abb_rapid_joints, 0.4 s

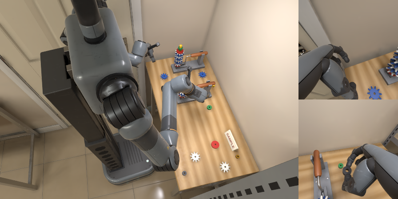R joints 16 30 -64 108 -10 -81 126, 480 -34 180, 21 38 -90, 72 -68 -12, 8, tips 17 29 107, 25 62 109, 6 45 64, -13 42 57. L joints -34 34 -30 127 -27 -81 136, 331 308 169, 39 -12 -91, -4 -99 11, 36, tips 17 -10 113, 27 -82 114, 6 -43 75, -13 -40 67. Torso joints 932. Base. Camera 72 -495 1129, 13 47 -87, 95 -30 -2
T_ROB_R: MoveAbsJ [16.4,30.1,-64.0,108.2,-9.9,-80.9,125.8], vmax, fine, tool0;
T_ROB_R: g_MoveTo 8.1;
T_ROB_R: Set_thumb [17.1,28.6,107.4];
T_ROB_R: Set_index [25.3,61.6,109.0];
T_ROB_R: Set_middle [5.6,44.7,63.8];
T_ROB_R: Set_ring [-13.5,41.8,57.2];
T_ROB_L: MoveAbsJ [-34.1,34.3,-29.8,126.9,-27.1,-81.2,135.5], vmax, fine, tool0;
T_ROB_L: g_MoveTo 36.0;
T_ROB_L: Set_thumb [16.9,-10.2,112.7];
T_ROB_L: Set_index [27.1,-82.1,114.4];
T_ROB_L: Set_middle [5.6,-43.4,74.6];
T_ROB_L: Set_ring [-13.1,-40.4,66.5];
Set_torso [931.7];
Set_base [0.0,0.0,0.0];

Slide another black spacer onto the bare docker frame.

T_ROB_R: MoveAbsJ [15.4,25.1,-68.2,117.8,-13.9,-95.2,126.3], vmax, fine, tool0;
T_ROB_R: g_MoveTo 0.0;
T_ROB_R: Set_thumb [18.3,33.8,105.6];
T_ROB_R: Set_index [25.3,55.3,106.0];
T_ROB_R: Set_middle [5.6,44.6,63.8];
T_ROB_R: Set_ring [-13.4,42.2,56.9];
T_ROB_L: MoveAbsJ [-34.1,34.3,-29.8,126.9,-27.0,-81.2,135.5], vmax, fine, tool0;
T_ROB_L: g_MoveTo 35.7;
T_ROB_L: Set_thumb [16.8,-10.2,112.6];
T_ROB_L: Set_index [26.9,-82.4,114.5];
T_ROB_L: Set_middle [5.6,-43.4,74.7];
T_ROB_L: Set_ring [-13.1,-40.4,66.7];
Set_base [-0.1,0.0,0.0];
